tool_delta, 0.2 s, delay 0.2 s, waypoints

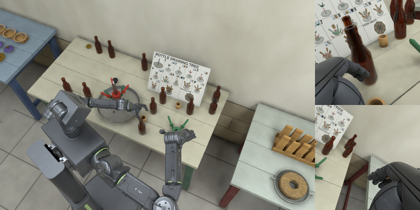R 114 1291 620, 0 100 0, 70 0 71, 81, tips 13 -10 103, 18 89 104, 3 90 105, -11 90 102, -24 88 86. L -123 1635 983, 34 91 -25, -59 -1 -81, 73, tips 12 3 105, 20 -82 106, 5 -83 105, -8 -34 56, -18 -33 50. Base. Camera 1727, -1 84 54, 100 1 0

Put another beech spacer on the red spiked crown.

R500500500 L476500551500500502484t500492500i500507499m500510500r500500499l500500500 B500499500
